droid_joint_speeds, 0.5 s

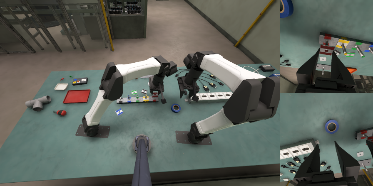R joints 11 -4 108 76 90 9, 266 -251 922, 0 1 -100, -5 100 1, 49. L joints 57 40 58 76 103 62, 305 -74 879, 24 4 -97, -11 99 1, 39. Camera -88 5 1435, 58 4 -81, 6 -100 0

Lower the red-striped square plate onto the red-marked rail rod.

[0.00, 0.00, 0.00, 0.00, 0.00, 0.00, 0.35, 0.00, 0.01, 0.09, -0.09, 0.00, 0.00, 0.62]
